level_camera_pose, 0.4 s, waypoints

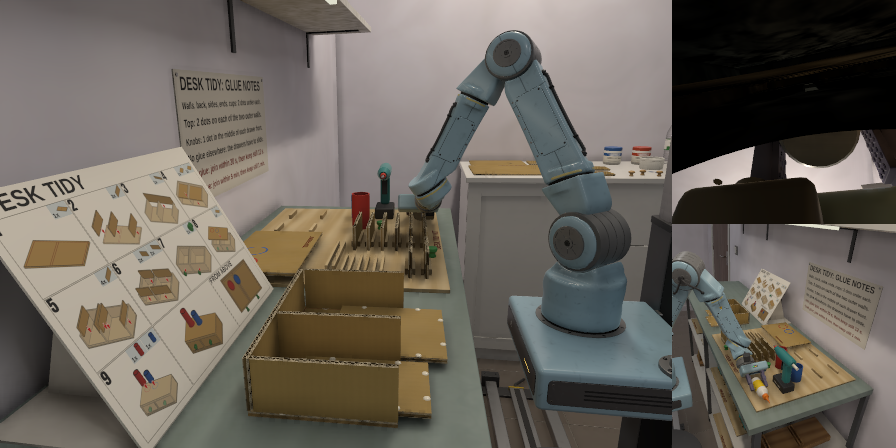R 243 319 1278, 13 54 83, -99 0 15, 44. Base. Camera 1205, -1 26 96, 100 3 0
R561580570513554583401500515044 B500500500

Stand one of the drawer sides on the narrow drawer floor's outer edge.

R561580570513554583401500515052
